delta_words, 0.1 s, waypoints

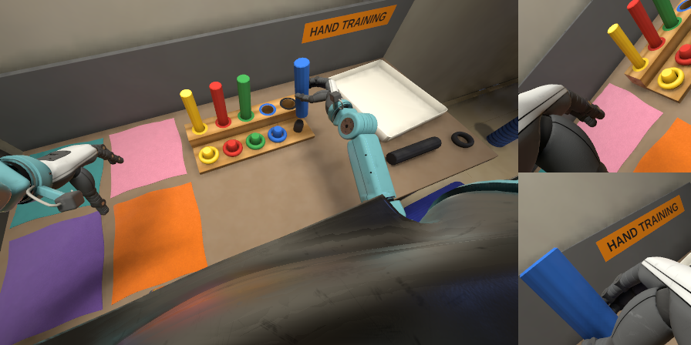R 137 419 530, -80 33 50, 51 -8 86, 35, tips 14 22 124, 21 71 125, 4 72 126. L -315 377 185, 0 100 0, 12 0 -99, 96, tips 15 12 123, 21 -106 124, 4 -106 125. Base. Head -22 61. Camera 1409, 0 87 49, 100 0 0

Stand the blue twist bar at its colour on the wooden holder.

R left 68 down 3 away 30 tipaway 1 cw 3 tipleft 6 close 15t504530491i499479494m500488496 L near 1 tipaway 0i500500500 B500500500
